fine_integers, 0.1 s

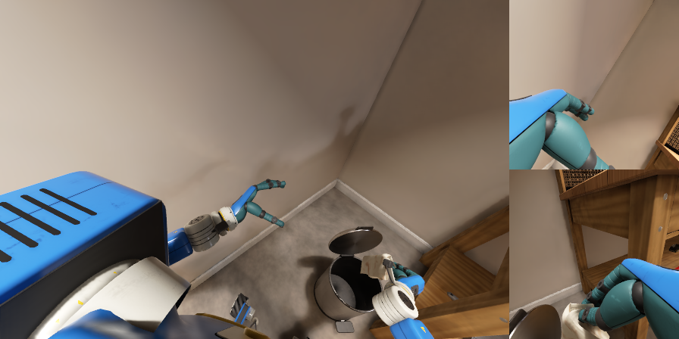R 537 -283 689, 69 21 -69, 30 -95 0, 0, tips 17 36 125, 22 51 126, 7 51 125. L 420 118 945, 41 -90 -15, -90 -37 -22, 96, tips 15 12 123, 21 -106 124, 4 -106 125. Base. Head 29 46. Camera 122 38 1389, 61 33 -72, 48 -88 0
53719,-28336,68868,-27507,-4187,-11859,13,1679,3579,12534,2153,5061,12571,749,5124,12523,42047,11847,94473,15650,-12779,15566,9600,1514,1193,12311,2122,-10562,12426,404,-10615,12531,0,0,0,4985,8005

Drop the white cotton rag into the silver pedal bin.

53785,-28553,63012,-27540,-4143,-11681,0,1929,7196,10826,1833,2773,11379,473,3992,11872,42043,11824,94456,15639,-12783,15579,9600,1514,1193,12311,2122,-10561,12426,403,-10614,12531,3,5,1,4956,8003
